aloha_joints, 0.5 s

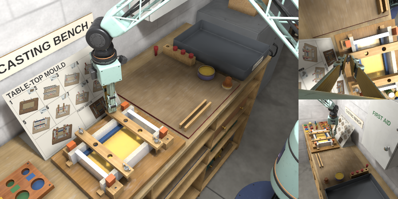R joints -31 41 89 0 49 -35, 759 438 137, 0 0 -100, -91 41 0, 16. Torso joints 132. Camera 85 977 996, 47 -54 -70, -76 -65 0
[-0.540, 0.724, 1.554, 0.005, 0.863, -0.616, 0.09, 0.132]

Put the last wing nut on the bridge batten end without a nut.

[-0.540, 0.725, 1.556, 0.005, 0.861, -0.617, 0.26, 0.131]
